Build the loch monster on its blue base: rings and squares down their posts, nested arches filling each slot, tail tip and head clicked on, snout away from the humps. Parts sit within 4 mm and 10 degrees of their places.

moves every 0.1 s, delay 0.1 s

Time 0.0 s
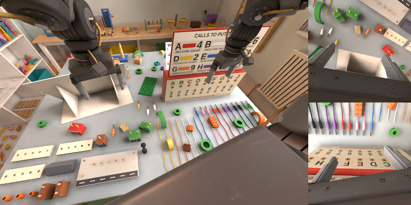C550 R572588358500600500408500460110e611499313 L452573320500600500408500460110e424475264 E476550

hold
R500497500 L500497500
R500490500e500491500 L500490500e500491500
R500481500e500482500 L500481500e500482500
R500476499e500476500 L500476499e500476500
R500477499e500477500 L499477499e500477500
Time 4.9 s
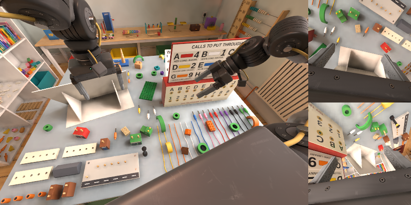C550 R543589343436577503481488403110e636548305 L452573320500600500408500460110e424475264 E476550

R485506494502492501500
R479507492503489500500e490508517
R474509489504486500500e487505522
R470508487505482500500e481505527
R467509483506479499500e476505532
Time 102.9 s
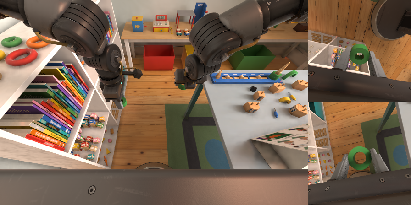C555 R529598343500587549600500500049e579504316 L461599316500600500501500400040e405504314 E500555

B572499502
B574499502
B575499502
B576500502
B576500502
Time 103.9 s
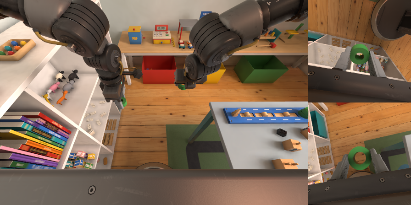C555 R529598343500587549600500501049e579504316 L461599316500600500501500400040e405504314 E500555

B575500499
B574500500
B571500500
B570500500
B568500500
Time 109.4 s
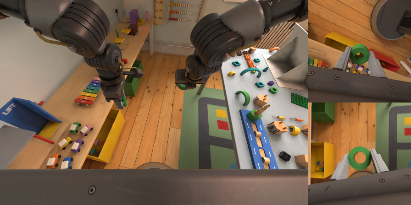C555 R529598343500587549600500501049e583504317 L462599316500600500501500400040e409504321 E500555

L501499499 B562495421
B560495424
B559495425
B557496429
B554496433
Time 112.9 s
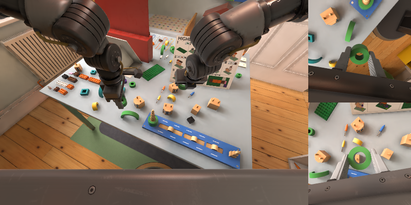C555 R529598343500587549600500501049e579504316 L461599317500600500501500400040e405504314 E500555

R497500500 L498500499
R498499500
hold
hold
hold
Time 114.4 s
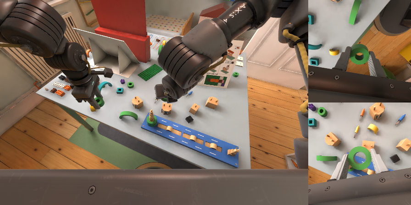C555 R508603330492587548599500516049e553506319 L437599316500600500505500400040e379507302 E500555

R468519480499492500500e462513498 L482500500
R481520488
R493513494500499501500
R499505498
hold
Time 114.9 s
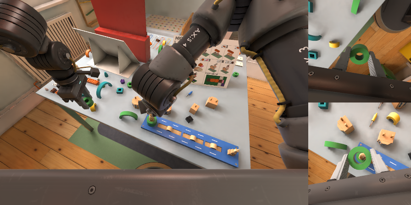C555 R491612320486588546596500529049e535512318 L426599316500600499507499400040e372509297 E500555

hold
hold
hold
R501516500
R501533500
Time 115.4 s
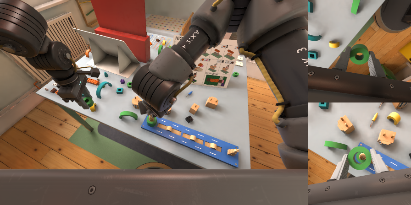C555 R491612320486587546596500529049e535512318 L426599316500600499508499400040e372509297 E500555

R500544500
R500544501
R500537499
R501526499
R500519499
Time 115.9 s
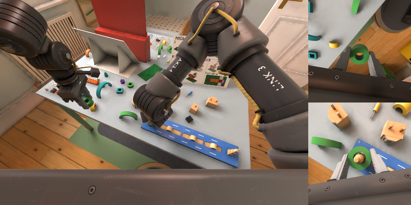C555 R491630320486588546596500529049e531531322 L426599316500600499508499400040e372509297 E500555

R500516500
R500510500
hold
hold
R501501500500500500513
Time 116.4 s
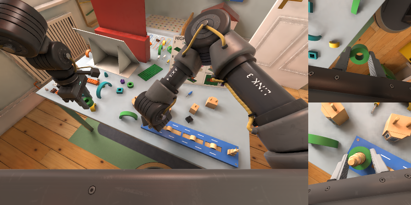C555 R491638320486587547596500529049e530537323 L426599316500600499508499400040e372509297 E500555

hold
hold
R500500500
R500497500
R500484499e499482497
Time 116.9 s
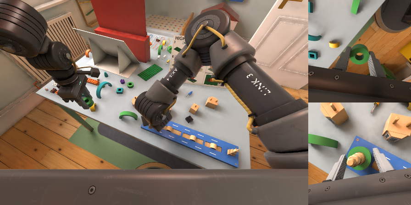C555 R491638320486587547596500529062e530537323 L426599316500600499508499400040e372509297 E500555

R500470500
R500454500
R500446500
R500442500
R500444500
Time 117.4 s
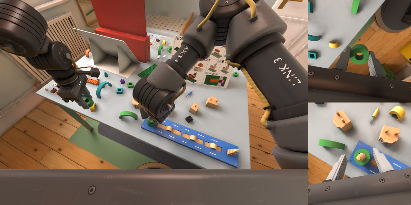C555 R491619320486587547596500529062e533521321 L426599316500600499508499400040e372509297 E500555

R500452500e517456485
R500465500
R500480500
hold
hold
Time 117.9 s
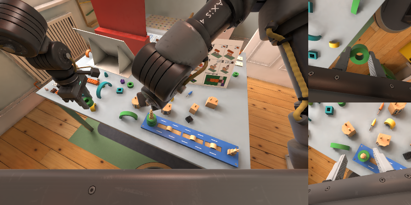C555 R491600320486587547596500529062e540502315 L426599316500600499508499400040e372509298 E500555

hold
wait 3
R500500499
hold
hold
hold
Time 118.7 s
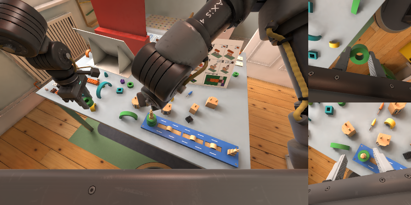C555 R491600320486587547596500529062e540502314 L426599316500600499508499400040e372509297 E500555

R500500500 B500500503
B500500512
B500500525
L498500499 B500500539
R498500499 B500500551
B500500560
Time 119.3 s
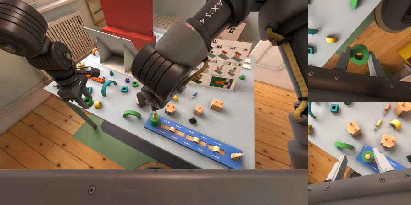C555 R491600320486587547596500529062e538502315 L426599316500600499508499400040e370509295 E500555

B500500568
R499499500 B500500572
B500500576
B500500578
L499500499 B500500576
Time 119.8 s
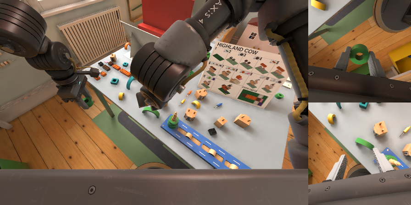C555 R491600320486587547596500529062e539502314 L426599316500600499508499400040e371509297 E500555

B500500572
B500500565
B500500556
R502500500 B500500546
L502499501 B500500535
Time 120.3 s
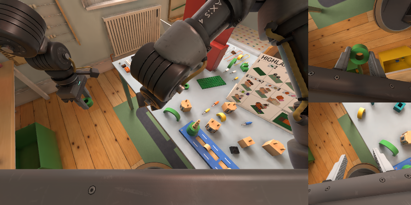C555 R491600320486587547596500529062e540502315 L426599316500600499508499400040e372509297 E500555

B500500521
hold
R502500500 L502500500
hold
L501500500
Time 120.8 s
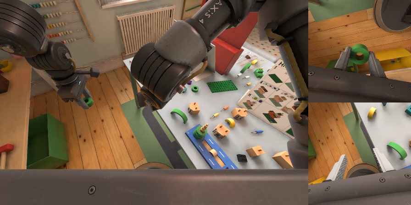C555 R491600320486587547596500529062e540502315 L426599316500600499508499400040e372509297 E500555

hold
hold
hold
R503501502500501500503
R514505511498508500500
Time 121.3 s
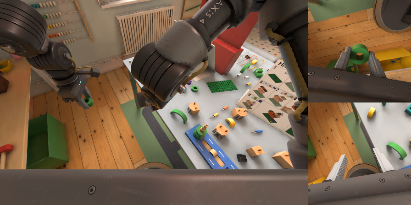C555 R491600320486587547596500529062e540502315 L426599316500600499508499400040e372509297 E500555

R528510522495516499500
R541514533492523499500
R549516539491528499500
R553518541491530500500
R551518540491529501500
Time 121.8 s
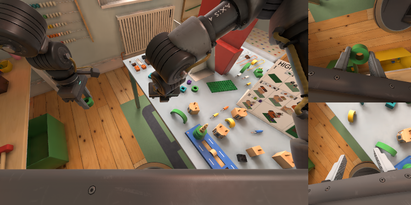C555 R506605332500592540600500499065e553508320 L426599316500600499508499400040e372509297 E500555

R551517540491530502500e543520507
R550517540491530503500e539518504
R550518540492530504500e534520503
R549517540493529505500e531521502
R549517540493530506500e528524502
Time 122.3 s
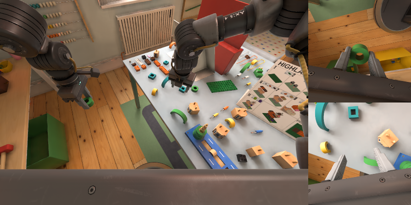C555 R532615353512597521586500449065e574518323 L426599316500600499508499400040e372509297 E500555

R548517540494530507500e522524502
R547518541495530507500
R546518541496529507500
R543524539496529508500
R538531534497526508500
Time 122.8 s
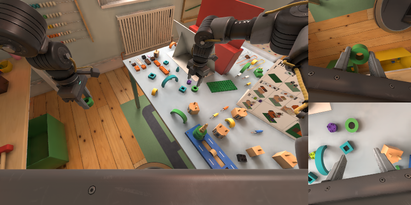C555 R556624373507600504549500413065e584531324 L426599316500600499508500400040e372509297 E500555

R525536522499517505500
R511535511
R502523504
hold
hold
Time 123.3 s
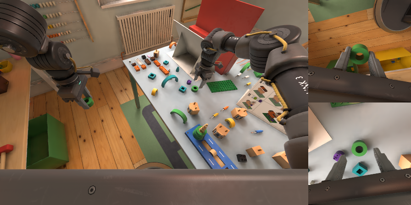C555 R567639383500600499525500403065e581547327 L426599316500600499508499400040e372509297 E500555

hold
hold
hold
hold
R499500500
hold
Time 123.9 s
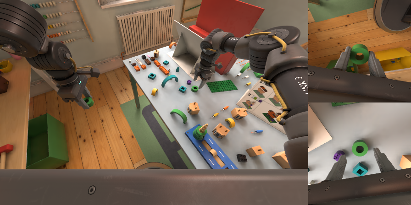C555 R567639383500600500525500403065e581547327 L426599316500600499508499400040e372509297 E500555

hold
hold
R498514499
R497528499
R497535499
R499531500
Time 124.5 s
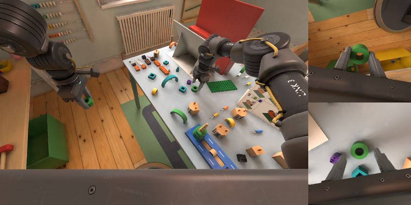C555 R566645383500600500526500403065e579551327 L426599316500600499508499400040e372509298 E500555

R500519500
hold
hold
hold
hold
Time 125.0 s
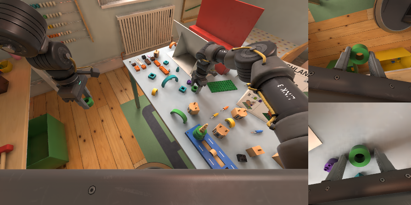C555 R566653383500600500526500403065e577557327 L426599316500600499508499400040e372509297 E500555

hold
R500500499500500500460
R500500499500500500460
R500500500500500500460
R500500500500500500460
R500497500500500500490
R500481500500500500490
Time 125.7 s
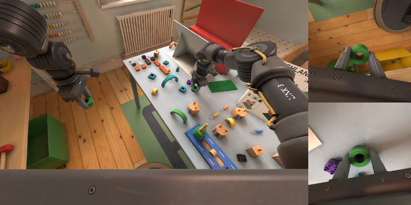C555 R566653383500600500525500403044e577557327 L426599316500600499508499400040e372509297 E500555

R500462500500500500490
R500445500
R501438499e509455497
R500444499e502460497
R500457499e500470497
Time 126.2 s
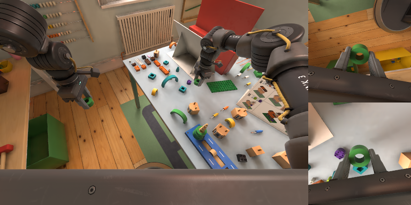C555 R566634383500600501526501403044e582543327 L426599316500600499508499400040e372509298 E500555

R500477499
hold
R500499500
hold
R500500500
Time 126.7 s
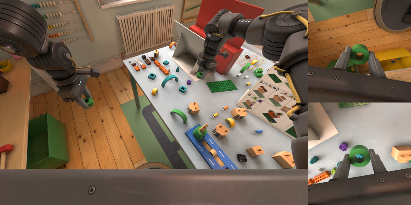C555 R566622383500600500525500403044e582534325 L426599316500600499508499400040e372509297 E500555

B500500497
B500500489
B500500476
R502500500 B500500463
R503500499 B500500452
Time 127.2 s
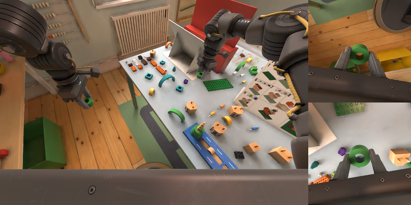C555 R566622383500600500526500403044e582534326 L426599316500600499508499400040e372509297 E500555

R503500499 L502499501 B500500443
B500500435
L501500500 B500500429
B500500423
R501500499 B500500422
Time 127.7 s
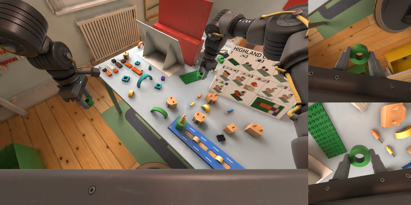C555 R567622383500600500525500403044e583534325 L426599316500600499508499400040e372509298 E500555

B500500421
L501499499 B500500424
B500500428
B500500435
B500500442
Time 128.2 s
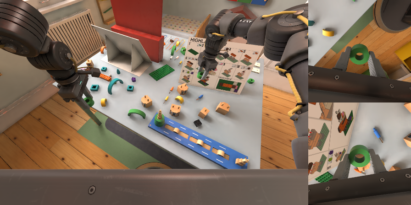C555 R567622383500600500525500403044e580534327 L426599316500600499508499400040e370509295 E500555

R499500500 L499500500 B500500452
B500500464
R498499500 L498500499 B500500475
R498499500 B500500487
R497499501 L498500499
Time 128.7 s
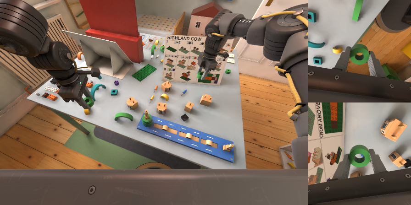C555 R566622383500600500525500403044e582534326 L426599316500600499508499400040e371509297 E500555

hold
hold
hold
hold
R488498489500495500500
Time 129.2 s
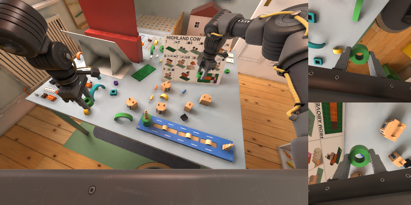C555 R566622383500600500526500403044e582534326 L426599316500600499507499400040e372509297 E500555

R473495478500489500500
R460492468500484500500
R454491463500481500500
R452492461500480500500
R450491460499480500500
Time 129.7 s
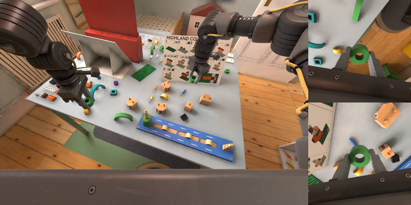C555 R550619370500600501547501412044e585530324 L426599316500600499508499400040e372509298 E500555

R450492460499480500500e484487501
R450492460499480500500e481486501
R450491459499480501500
R451491460499480500500
R451492460499480500500
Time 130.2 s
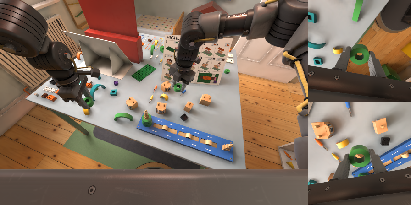C555 R527615352500600501573500431044e577524324 L426599316500600499508499400040e372509298 E500555

R450492460500480500500
R451492460500480500500
R451492460499480500500e458491498
R451493460499479500500e455490495
R453495462500480501500e457493494
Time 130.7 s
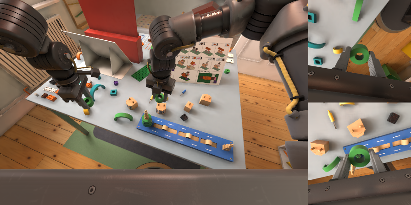C555 R502611331501600501592500461044e558520325 L426599316500600499508499400040e372509298 E500555

R463504470500485501500e463500495
R476512480500491500500e473507498
R489511490499496500500
hold
hold
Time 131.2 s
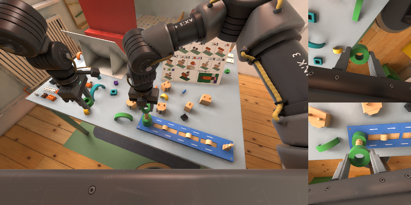C555 R486613318501600500599500483044e542520323 L426599316500600499508499400040e372509298 E500555

hold
hold
hold
hold
R501500501
hold
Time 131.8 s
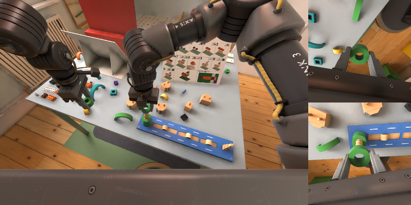C555 R486613318500600500599500483044e542520323 L426599316500600499508499400040e372509297 E500555

R501500500
hold
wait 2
R499513499
R498527499
R499536499
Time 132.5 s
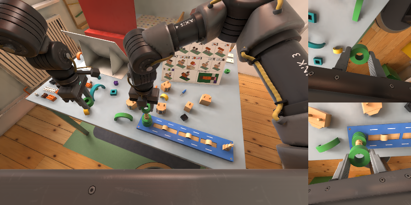C555 R486615318500600500599500483044e542521323 L426599316500600499508499400040e372509298 E500555

R499535500
R500527500
R500519500
R501516500
R500514499
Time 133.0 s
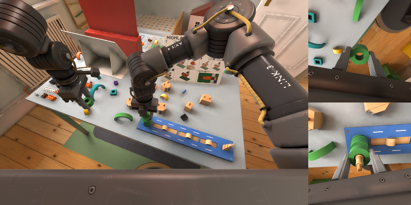C555 R485630318500600500599500483044e539533325 L426599316500600499508499400040e372509297 E500555

R500509499
hold
hold
R500497500
R500493500
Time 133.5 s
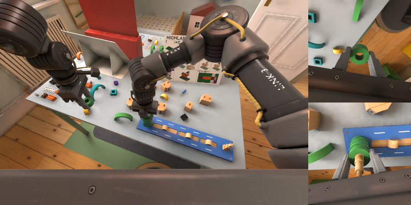C555 R485634318500600500599500483044e538536326 L426599316500600499508499400040e372509298 E500555

hold
hold
hold
hold
R501503500
R501506500
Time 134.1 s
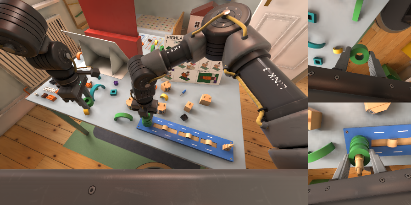C555 R485632318500600500599500483044e539534325 L426599316500600499508499400040e372509297 E500555

hold
R500502500
hold
hold
R500500500500500501514
hold
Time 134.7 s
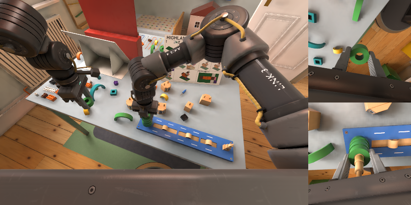C555 R485634318500600500599500483044e539536326 L426599316500600499508499400040e372509297 E500555

hold
hold
R500498500
R500485499
R501469500e503474496
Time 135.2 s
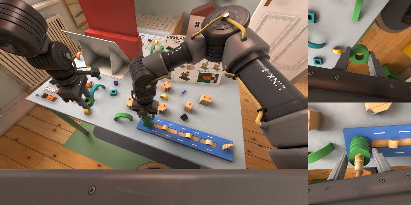C555 R485633318499600500599501483058e539536326 L426599316500600499508499400040e372509297 E500555

R504453500
R510447500 L503500499
R525454499 L515502500500502500500
R541466499499501499500 L531504501500504500500
R554479500499503499500 L547507502500505500500
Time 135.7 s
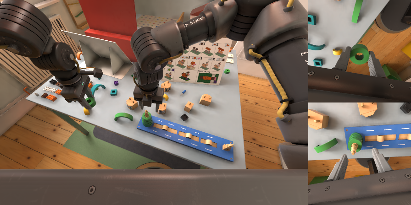C555 R492611318499600501599501483058e547519324 L430600316500600499506499400040e374509299 E500555

R560487500e557486496 L557508502500506500500
R562490499500503500500 L561509502500507500500
R561490498 L561509501500507500500e561500528
R560490498500502500500 L559509501501507499500e560502522
R560490499499503499500 L559509501501507499500e560502517
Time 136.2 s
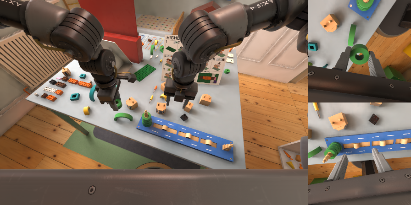C555 R521604317499600500598501479058e576512321 L458604317499600499495499400040e400509315 E500555

R560490499 L559510501500508499500
R557491499500502499500e554491472 L555512502500507500500
R548493499500502500500e543487471 L542517501500505500500
R535494499 L526519500
R518496499 L510513500501501499500
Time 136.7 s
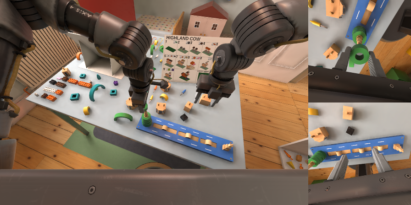C555 R547600317499600500597501475058e604509308 L483610318499600499484499401040e428513322 E500555

hold
L498501501
hold
hold
L499515500
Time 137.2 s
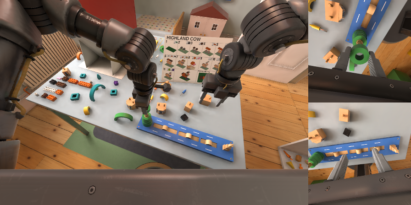C555 R552599317500600500597500475058e609508305 L486613318500600500483500401040e432516323 E500555

L497529500
L497532500
L499525501
L500519500
L500518499
